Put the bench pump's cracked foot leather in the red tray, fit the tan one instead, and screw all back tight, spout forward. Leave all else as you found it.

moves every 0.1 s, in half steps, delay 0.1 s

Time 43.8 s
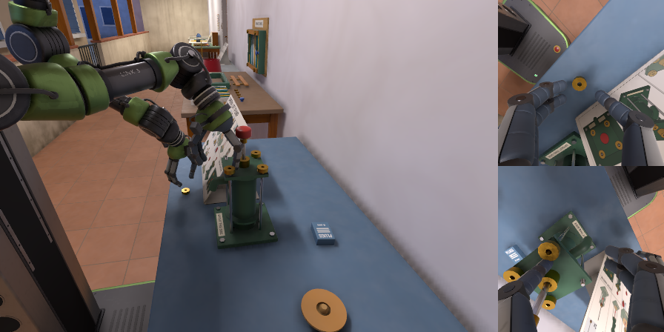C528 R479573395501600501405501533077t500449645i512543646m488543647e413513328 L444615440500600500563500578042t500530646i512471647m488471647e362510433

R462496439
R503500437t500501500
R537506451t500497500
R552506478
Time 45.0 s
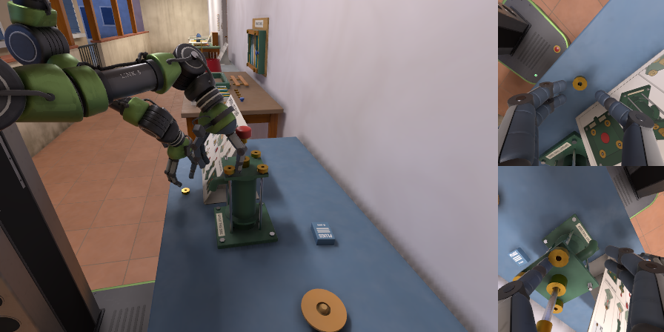C528 R482573392500600500406500533076t500450645i512543646m488543647e413513328 L444615439500600500563500578042t500530646i512471647m488471647e362510433

R432488502t500510500
R439492469t500511500
R462496439
R501500437t500501500
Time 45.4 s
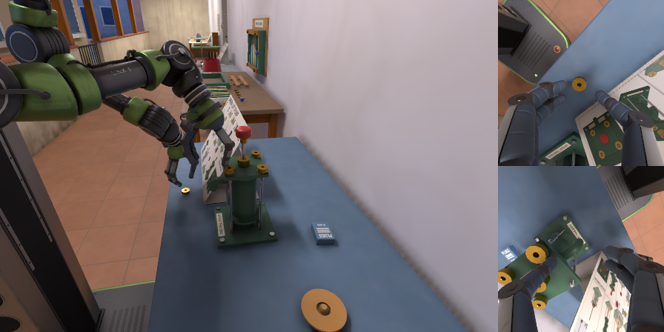C528 R473572393501600500405501532067t500459645i512543646m488543647e410513323 L444615440500600500563500578042t500530646i512471647m488471647e362510433

R535504450t500497500
R552506478
R551506500
R543504521
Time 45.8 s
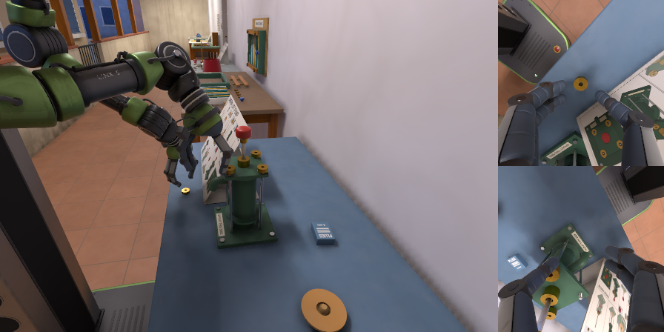C528 R477572385500600500406500533067t500459645i512543646m488543647e409513322 L444614439500600500563500578042t500530646i512471647m488471647e362510433

R532504533t500497501
R515500544t500499501
R500500547
R491498545t500504500
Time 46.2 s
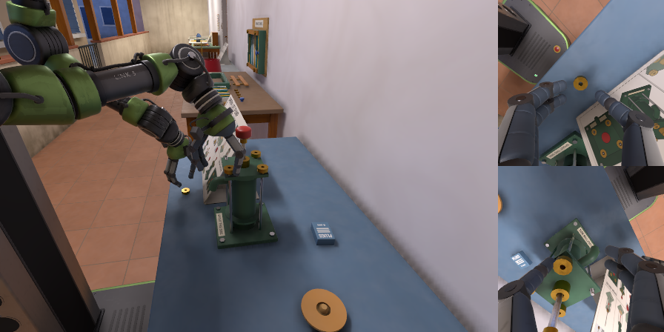C528 R482573388500600500406500534074t500452646i512543646m488543647e412513326 L444614439500600500563500578042t500530646i512471647m488471647e362510433

R490496537t500506500
R510496519t500506500
R534498495t500505500
R547500463t500501500
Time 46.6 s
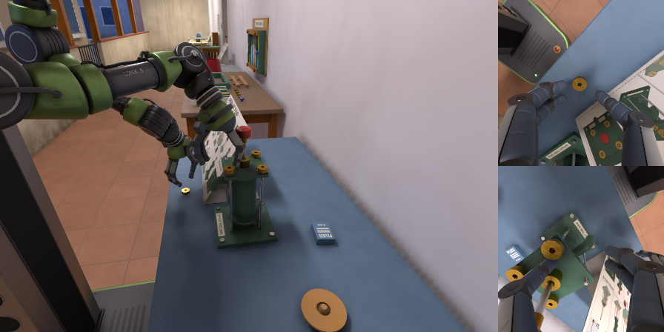C528 R482573395500600500406500533070t500456646i512543646m488543647e415513330 L444615440500600500563500578042t500530646i512471647m488471647e362510433

R543500440t500499500
R528500447
R511500466500500500500
hold
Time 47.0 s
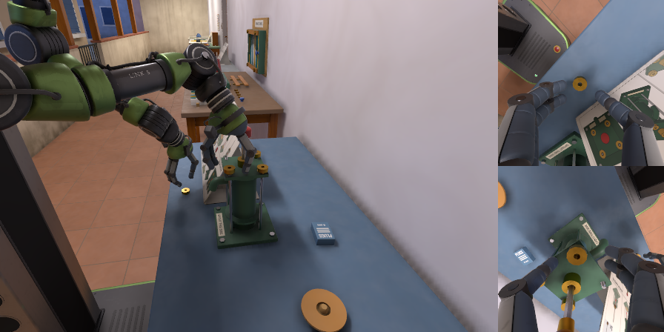C528 R489573388500600500406500533069t500457646i512543646m488543647e415513329 L444615440500600500563500578042t500530646i512471647m488471647e362510433

hold
hold
hold
R498498500500534500500t500504500i500496500m500496500
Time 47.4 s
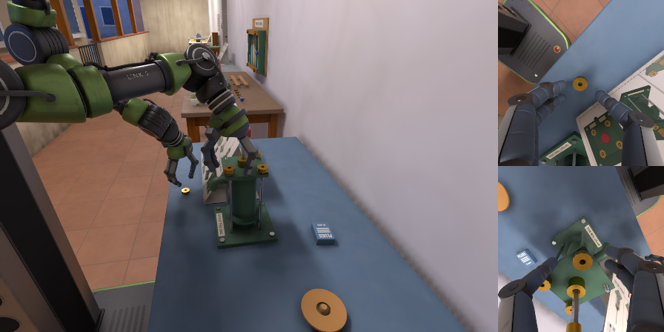C528 R489573386500600500406500533070t500456646i512543646m488543647e414513328 L444615440500600500563500578042t500530646i512471647m488471647e362510433

R498498498500568500500t500512500i500488500m500488500
R498498498500592500500i500488500m500488500
R498498498500602500500t500501500i500499500m500499500
R498498500500606500500t500510498i500492499m500492499
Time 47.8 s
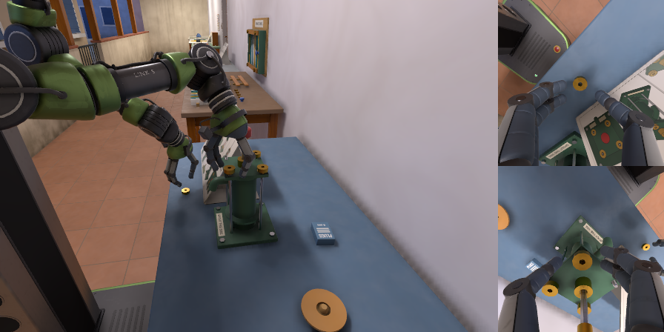C528 R489573386500600501423499563050t500466646i512533646m488533647e419512333 L444614439500600500563500578042t500530646i512471647m488471647e362510433

R498498500498602500500t500504500i500497500m500496500
R498498498498574500500t500504500i500495500m500495500
R499498496498542500500t500509498i500493499m500493499
Rt500499500i500499500m500499500
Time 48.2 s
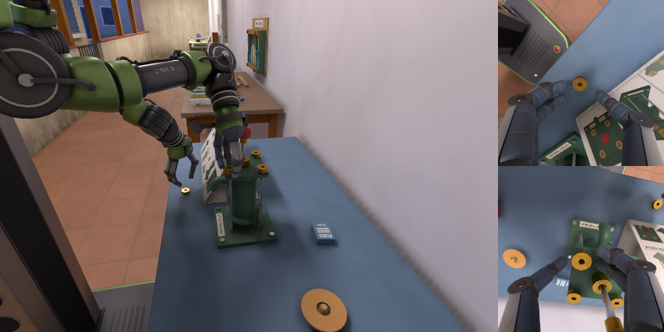C528 R489573386501600500463500593041t500471645i512529646m488529647e424511339 L444615440500600500563500578042t500530646i512471647m488471647e362510433

Rt500498500
R498498500i500502501
R498498500
Rt500503500i500497500m500496500
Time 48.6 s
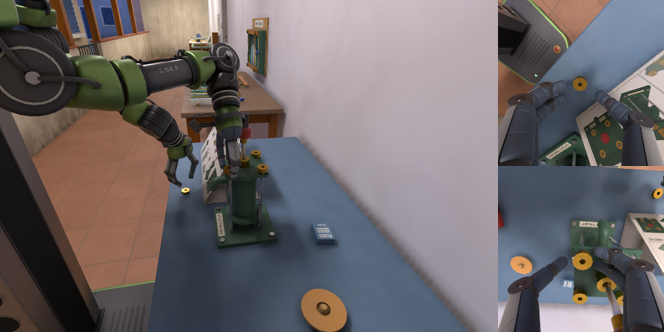C528 R489573386501600500468500595040t500471645i512528646m488528646e424511339 L444614439500600500563500578042t500530646i512471647m488471647e362510433

Rt500511500i500488500m500488500
Ri500488500
Ri500493500m500497500
Rt500507498i500494498m500494498
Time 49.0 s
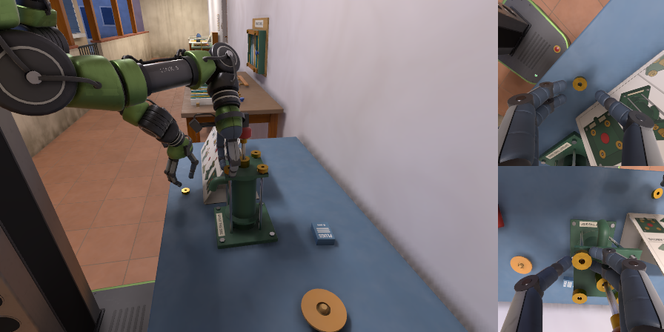C528 R489573386500600500467500595023t500479645i512520647m488519647e424511339 L444615440500600500563500578042t500530646i512471647m488471647e362510433

Rt500519492i500485494m500485494
Rt500529484i500476489m500476489
Rt500529483i500475488m500476489
R498498500500494500500t500529484i500473488m500475489
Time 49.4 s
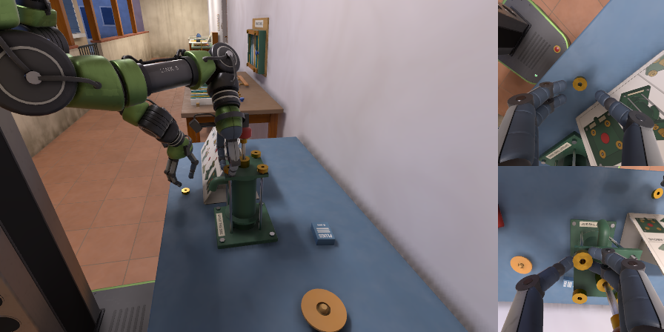C528 R489573386500600500467500595018t500483643i512519646m488517646e424511339 L444615440500600500563500578042t500530646i512471647m488471647e362510433

R498498500500458500500
R498498500500418500500t500527486
R498496500500386500500
R498496500500372500500
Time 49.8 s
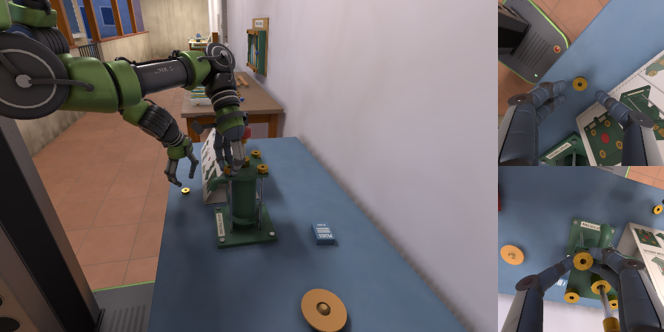C528 R489573386500600500444500583017t500483643i512519646m488517646e422511337 L444615440500600500563500578042t500530646i512471647m488471647e362510433

R498496500500366500500
R496496499500364498500
R496494499500362498500
R498494500501370496500
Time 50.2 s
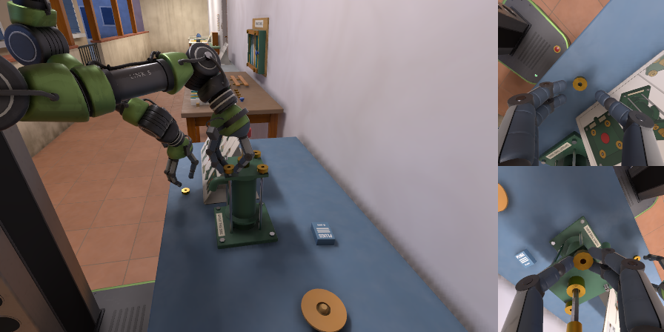C528 R489573386498600500403498524017t500483643i512519646m488517646e415513329 L444615440500600500563500578042t500530646i512471647m488471647e362510433

R500494498501406496500
R500496498503446495500
hold
R498498500502492498500t500523489i500476489m500479491
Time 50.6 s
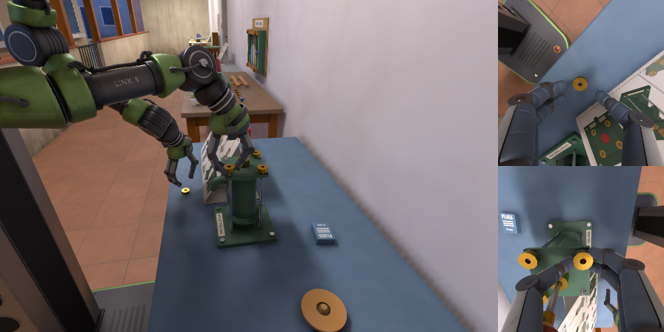C528 R489572386500600500404500474017t500483643i512519646m488517646e409513323 L444614439500600500563500578042t500530646i512471647m488471647e362510433

hold
hold
R498484498500532500500 L506454491500498500500
R498466498500568500500 L514410482500496500500
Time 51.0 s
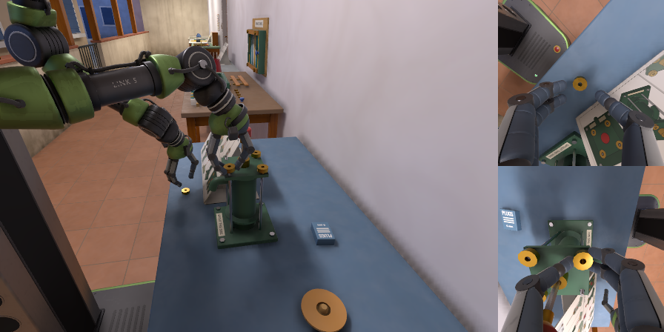C528 R489572386500600500404500473017t500483643i512519646m488517646e409513322 L444614439500600500563500578042t500530646i512471647m488471647e362510433

R498452498500602500500 L525372466500492500500
R497448493500616500500t500525488i500475488m500477490 L538356455500490500500
R494456472t500528486i500473487m500475489 L551352443500490500500
R490474443498534498500 L561354435500490500500
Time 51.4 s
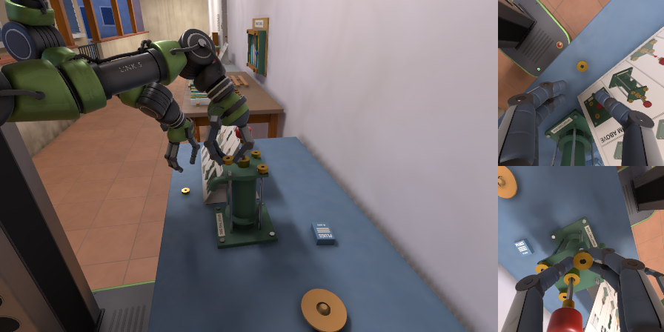C528 R489565386500600501403499525017t500483643i512519646m488517646e412513326 L449595435501600500560499580042t500530646i512471647m488471647e359509436

R480520410498492500500 L570358427500490502500
R470568390500468500500t500527486 L578362422500490502500
R462610388500460500500 L584368420500488502500
R458634399500458500500 L591374419500488502500
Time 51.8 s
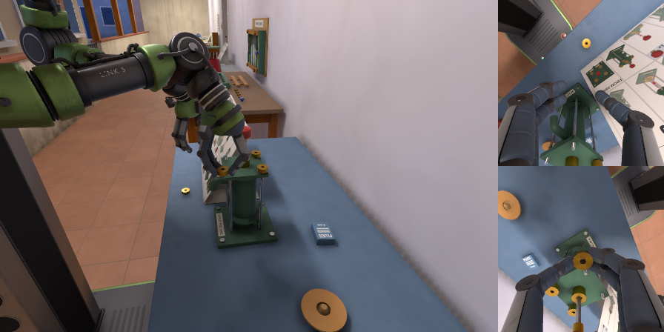C528 R486570372500600500403500524017t500483643i512518646m488517646e407513320 L461572424501600500555499583042t500530646i512471647m488471647e367511437

R456650419500458498500 L598382420500488500500
R455660442500458498500 L605388420500488500500
R456668464500460498500 L611400419500488500500
R461670482500462498500 L620412417500488502500
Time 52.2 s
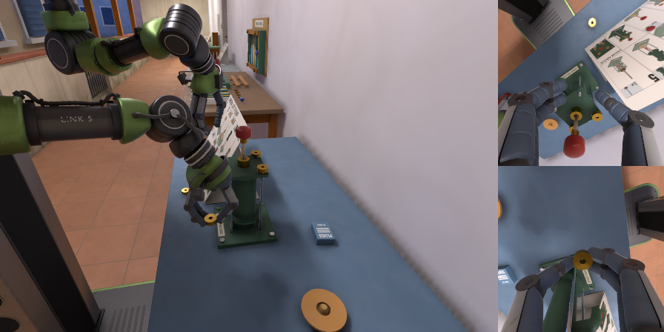C528 R479594359500600500400500500017t500483643i512518646m488516646e395512312 L477554411501600501549499587042t500530646i512471647m488471647e387513430

R468658495500468498500 L628436414498488502500
R477638501502476500500 L634464416498488500500
R487604505502484500500 L624518426500490500500
R491572504 L602568442
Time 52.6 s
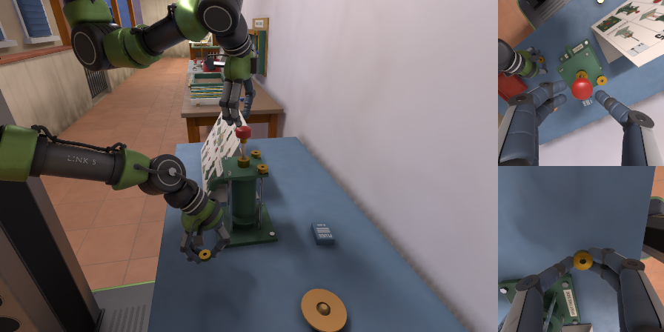C528 R475619358500600500401500484017t500483643i512519646m488517646e399513315 L498545397500600500543500590042t500530646i512471647m488471647e412509419

R493540503 L567604463500496498500
L537616479498504498500
L514598491498532498500
L502574498498562498500
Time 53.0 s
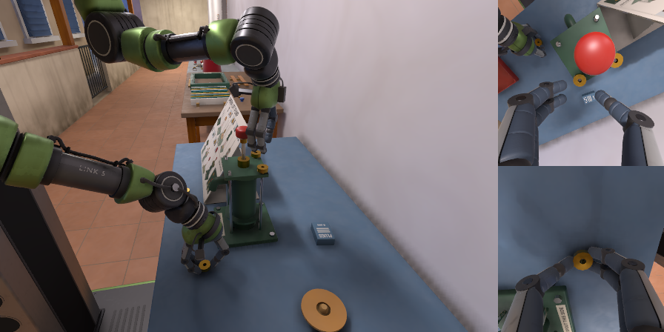C528 R474626358500600500402500481017t500483643i512519646m488517646e403513318 L510562390499600501545500589042t500530646i512471647m488471647e424504412

L498554502498586498500
Rt500527487i500472486m500475488 L495546503498598498500
L498542502498604500500
L498538502498600498500
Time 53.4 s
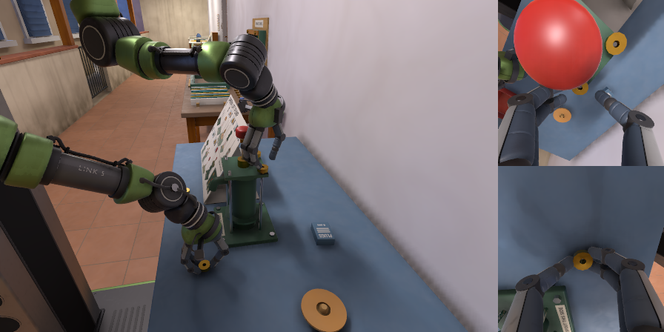C528 R474626358500600500402500481017t500483643i512518646m488516646e403513318 L510570390499600501583501556042t500530646i512471647m488471647e418507416

L498526502498572498500
L497516504499542496500
hold
hold
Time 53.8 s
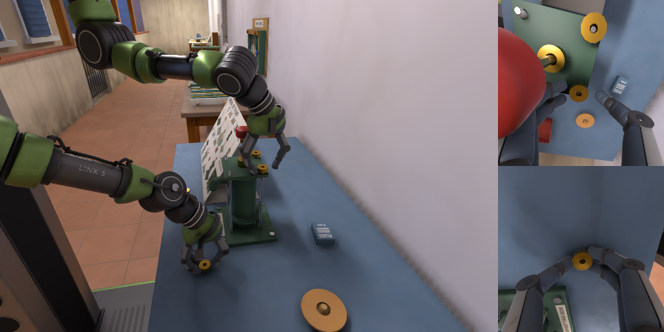C528 R474626358500600500402500481017t500483644i512518646m488516646e403513319 L510573390500600500596500529042t500530646i512471647m488471647e414509419

hold
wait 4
R500498502 L496498501
hold
hold
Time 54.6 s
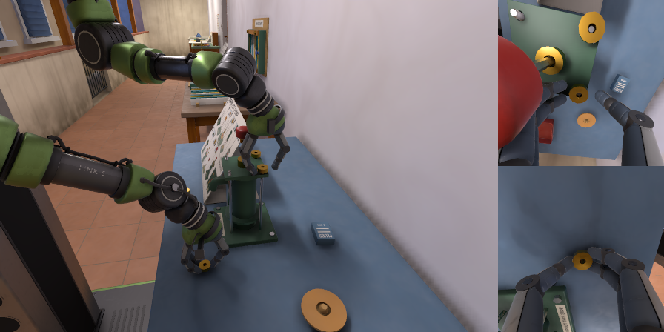C528 R475626358500600500402500481017t500483644i512518646m488516646e403513319 L510574390500600500596500527042t500530646i512471647m488471647e413509419

hold
Rt500521491i500479491m500481492 Lt500495500i500504500m500504500
Rt500507498i500492498m500493498 Lt500488500i500512500m500512500
Rt500499500i500501500m500501500 Lt500488500i500512500m500512500
Rt500498500i500502500m500502500 Lt500495500i500505500m500505500
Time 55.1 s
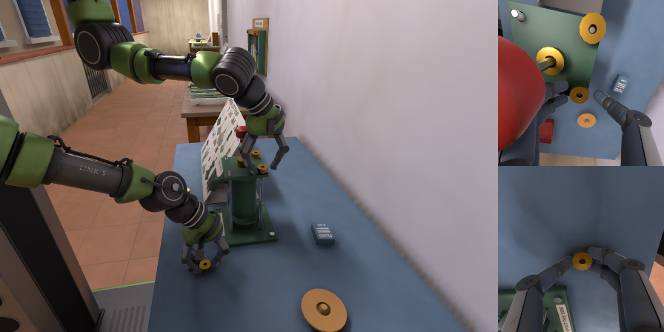C528 R475626359500600500402500481019t500481644i512518646m488517646e404513319 L510574390500600500596500527028t500522646i512478647m488478647e413509419

Rt500498500i500503500m500503500 Lt500491497i500506498m500506498
Rt500497500i500504500m500503500 Lt500479490i500515494m500516494
Rt500491500i500508500m500510500 Lt500469482i500524489m500525489
R498500500t500492501 Lt500469482i500525489m500525489
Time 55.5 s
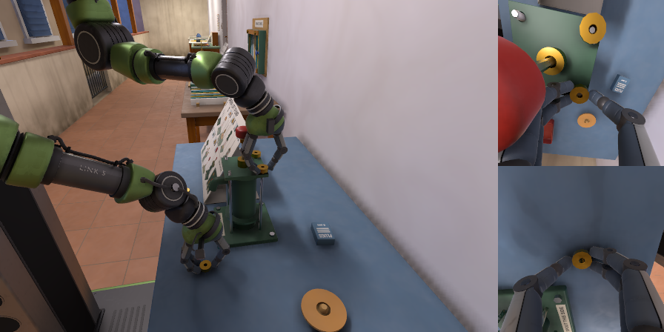C528 R475626359500600500402500481025t500478644i512522647m488520646e404513319 L510574390500600500596500527020t500518645i512481646m488481646e413509419

Rt500495501m500506500 Li500525489m500526488
L496496499500500500500
hold
hold
R498494500
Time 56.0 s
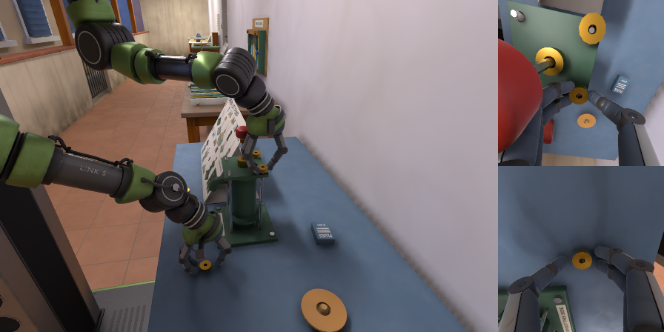C528 R475626359500600500402500481040t500471645i512529647m488528646e404513319 L510574390500600500596500527018t500517644i512483646m488481646e413509419

R498476500
R498456500 L498496500500494500500
R498440500 L496496499500458500500
R496436499 L496496499500416500500
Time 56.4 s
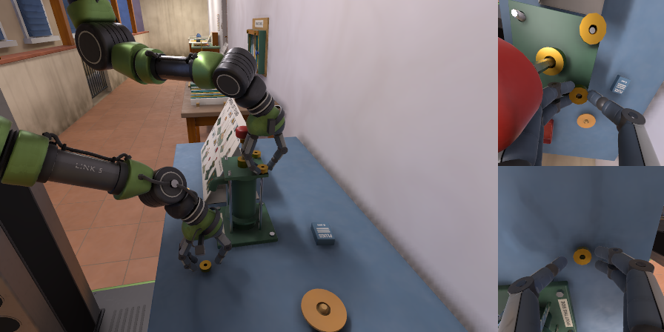C528 R475622359500600500402500481040t500471645i512529647m488528646e402513317 L510574391500600500596500529018t500517644i512483646m488481646e414509419

R498452502 L496496499500386498500
L496496501502370498500
L496496501502362498500
R498496500 L496496499502360498500
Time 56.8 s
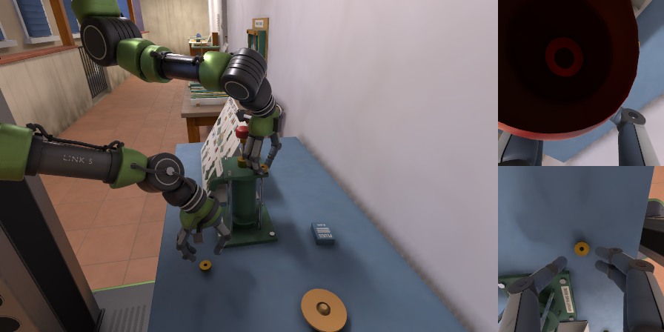C528 R475615359500600500402500481040t500471645i512529647m488528646e397512314 L509574391499600499555501584018t500517644i512483646m488482646e423505413

L496496499502360498500
L496496499502368500500
L498496500504404501500
L498496500504444501500
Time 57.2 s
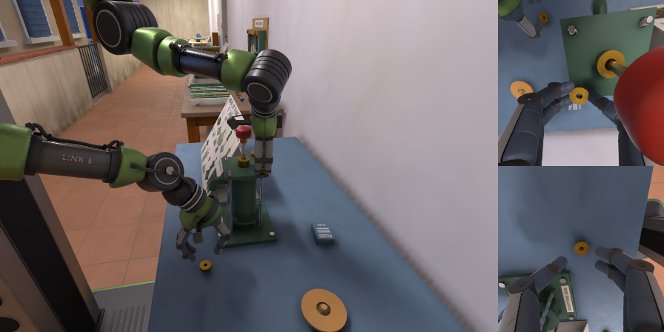C528 R475615359500600500402500481040t500471645i512529647m488528646e397512314 L509574391501600499493501600018t500517644i512483646m488482646e432499409

hold
hold
hold
hold
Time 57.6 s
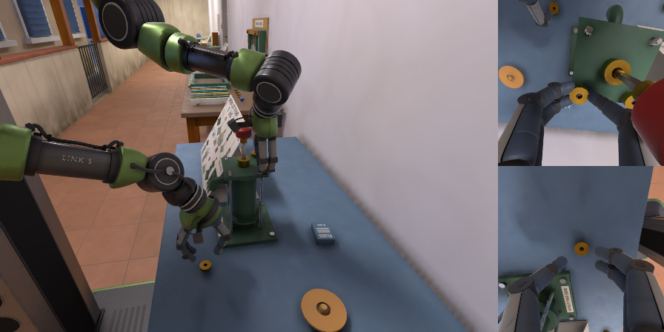C528 R475615358500600500402500481040t500471645i512529647m488528646e397512314 L509574391500600500477500597018t500517644i512483646m488482646e437496408

L500494500t500477489i500518493m500520492
L500488500t500492497i500507498m500507498
L500474500t500501500i500499500m500499500
L499460496500506500500t500502500i500498500m500498500
L495462466500534500500t500502500i500498500m500497500
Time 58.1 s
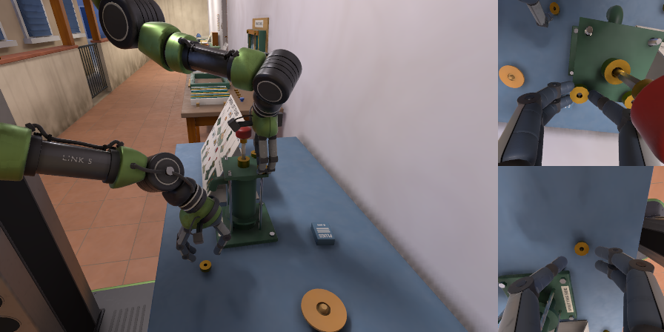C528 R475615358500600500402500481040t500471645i512529647m488528646e397512314 L509572391500600500477500597021t500519644i512481646m488481646e436496408

L487480434500568500500t500507500i500493500m500493500
L485492407500594500500t500516501i500485500m500485500
L486500401500600500500t500522501i500479500m500479500
L491514425500576500500i500483500
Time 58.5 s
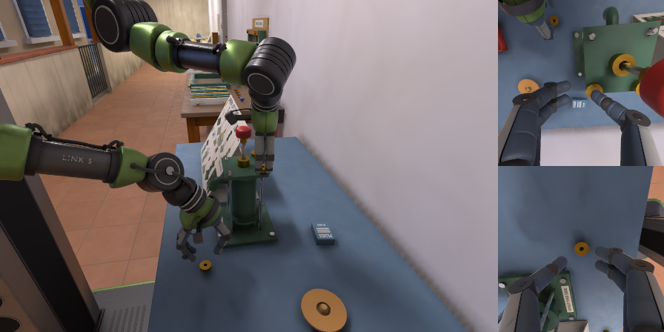C528 R475615358500600500402500481040t500471645i512529647m488528646e397512314 L508569382500600500505500600035t500526645i512474646m488474646e433498405

L496528462500544500500t500510500m500490500
L507528508
L516522540i500498500
L511512553
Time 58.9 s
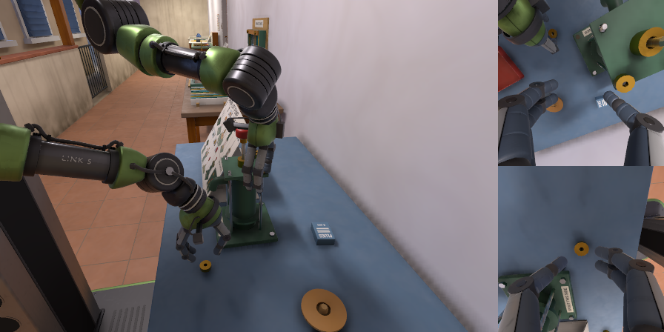C528 R475615358500600501402500481040t500471645i512529647m488528646e397512314 L508572373500600500538500593068t500543645i512458646m488458646e430498403

L497508553
L478504545t500502500
L466504538t500503500
L452504525
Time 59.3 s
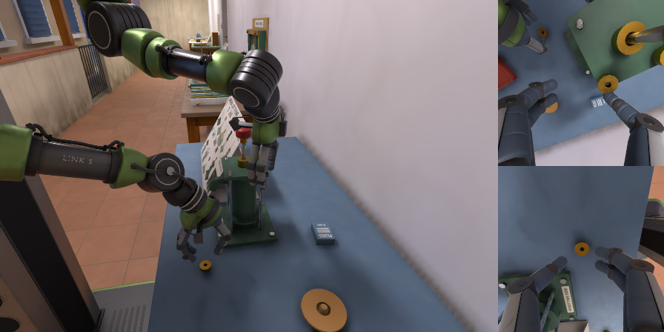C528 R475615358500600500402500481040t500471645i512529647m488528646e397512314 L510573381501600500539500592069t500544645i512458646m488458646e429500407

L449502508
L453498488t500495500
L463496470t500493501
L476492450t500492501
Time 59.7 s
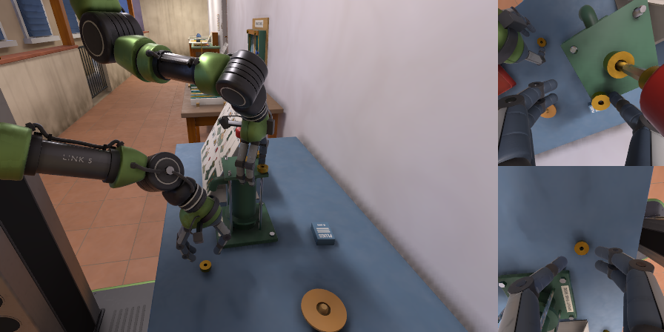C528 R475615359500600500402500481040t500471645i512529647m488528646e397512314 L503574384500600500539500592076t500550645i512457646m488458646e422504410

L492488433t500490501
L525488438t500489500
L556492459t500492500
L559500500t500499499
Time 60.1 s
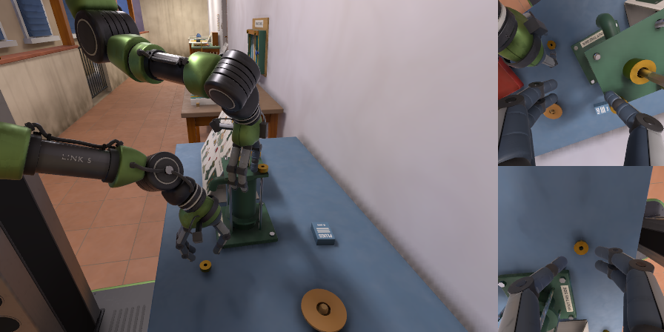C528 R474615359500600500402500481040t500471645i512529647m488528646e397512314 L502572374500600500538500593067t500541646i512457646m488458646e426501404

L548504535t500503500
L522504552t500504500
L499502553t500503500
L478502545
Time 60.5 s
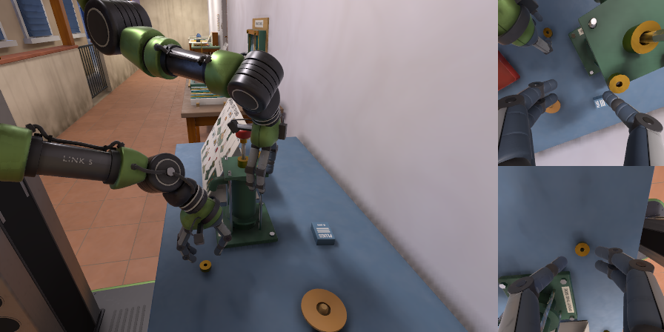C528 R475615358500600501402500481040t500471645i512529647m488528646e397512314 L510573377500600500538500592068t500542646i512457646m488458646e430499405

L466502538t500503500
L452504523t500502500
L450502506t500498500
L454498486t500496500
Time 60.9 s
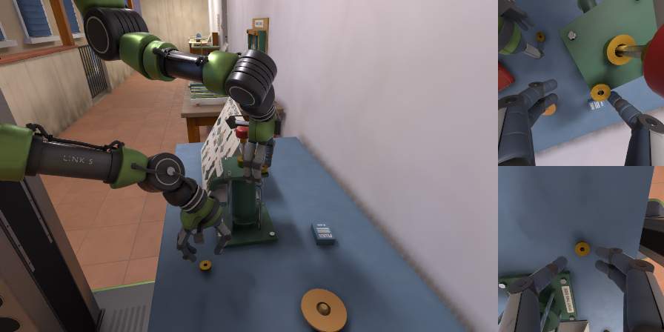C528 R475615358500600500402500481040t500471645i512529647m488528646e397512314 L507573384500600500539500592074t500548645i512457646m488458646e425503409

L463496472t500493500
L476492450t500492500
L492490433t500490500
L523490437t500489500
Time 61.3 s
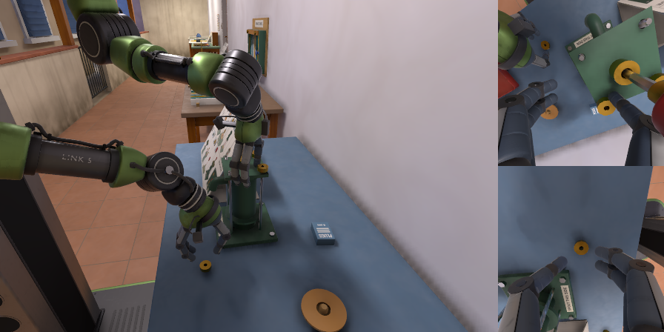C528 R474615359500600500402500481040t500471645i512529647m488528646e397512314 L500573381500600500538500593076t500550645i512457646m488458646e421504409

L556492457
L562498499t500499500
L548502535t500503500
L522504552t500504500
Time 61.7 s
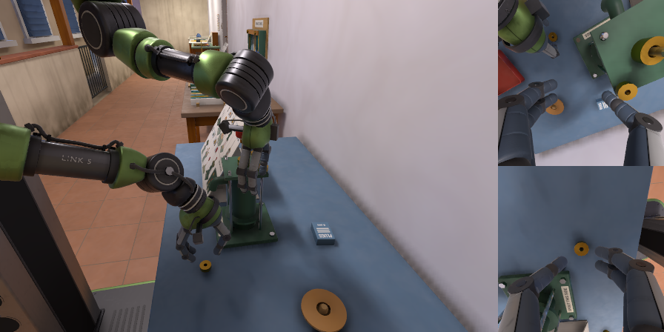C528 R475615358500600501402500481040t500471645i512529647m488528646e397512314 L506573374500600500538500593066t500540645i512457646m488458646e429499403

L499504553
L478502545
L464502535t500503500
L452502523
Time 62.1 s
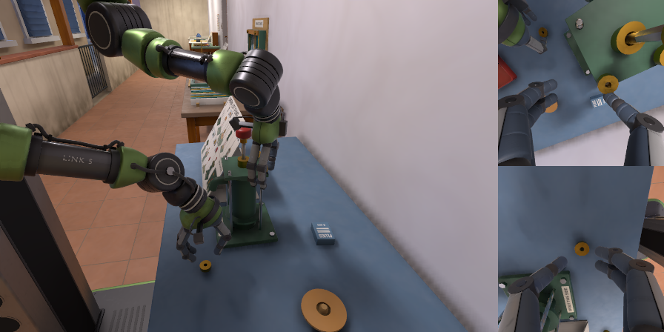C528 R475615358500600500402500481040t500471645i512529647m488528646e397512314 L510573381500600500539500592070t500544645i512457646m488458646e429500407

L452502506
L456500487t500495500
L463498474t500493501
L475498474t500492501
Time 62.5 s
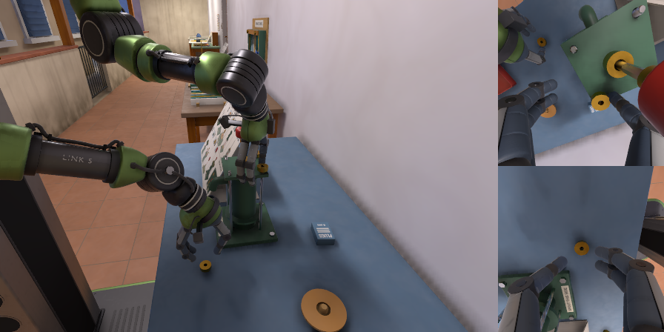C528 R475615359500600500402500481040t500471645i512529647m488528646e397512314 L503573384500600500538500592076t500550645i512457646m488458646e422504410

Lt500490501
Lt500490500
Lt500491500
hold
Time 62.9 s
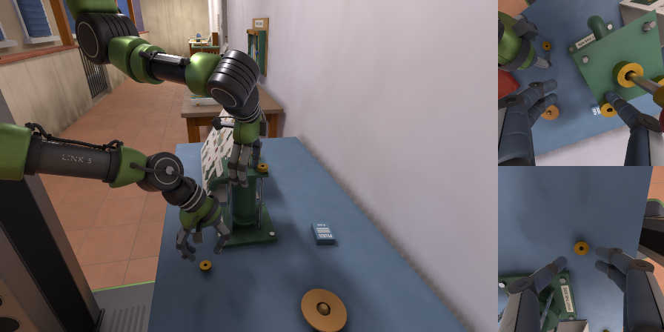C528 R475615359500600500402500481040t500471645i512529647m488528646e397512314 L500573381500600500537500593070t500545646i512457646m488458646e421504409

hold
L499492473t500498500
L502488449t500500499
L528488447
